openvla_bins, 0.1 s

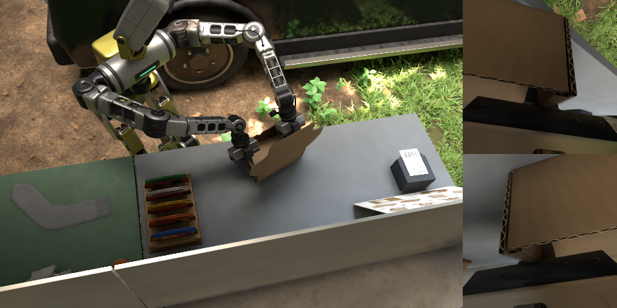R 74 65 1515, 28 83 48, 84 -46 30, 9. L 261 -39 1586, 27 83 48, 84 -45 30, 9. Base. Camera 2146, 5 -50 -87

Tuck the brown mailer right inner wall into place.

129 125 121 129 128 128 16 128 128 128 128 128 128 0 128 128 128
